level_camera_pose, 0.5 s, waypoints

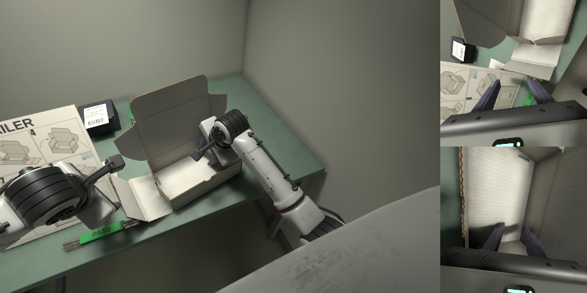R -44 554 435, -27 88 39, -50 -47 73, 50. L -287 475 247, -23 86 45, 72 46 -52, 75. Base. Head -24 50. Camera 582, 0 76 65, 100 0 0
R489638359473588539450453573050 L428619312477586545572546448075 B500500500 E500500

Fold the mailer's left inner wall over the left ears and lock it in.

R489643359473588539450453573052 L440616321475585546553552433075 E501500
